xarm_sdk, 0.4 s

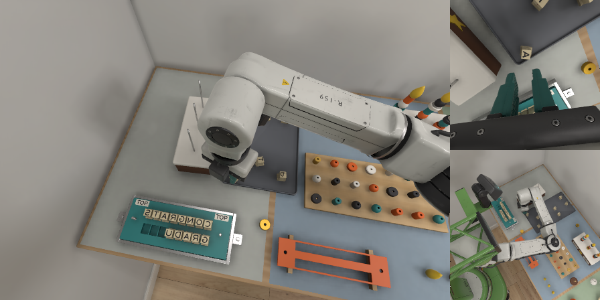R 664 230 890, 0 0 -100, -36 -93 0, 24. Base. Head 11 64. Camera 503 207 1350, 43 8 -90, 19 -98 0
arm.set_servo_cartesian([664.0, 229.8, 890.1, 180.0, 0.3, -21.3])
arm.set_gripper_position(216)
base.move(0.0, 0.0, 0.0)
head.move(10.9, 64.3)

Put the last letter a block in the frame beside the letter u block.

arm.set_servo_cartesian([684.8, 213.8, 859.5, 180.3, 0.1, -37.7])
base.move(0.0, 0.1, 0.0)
head.move(11.1, 64.2)
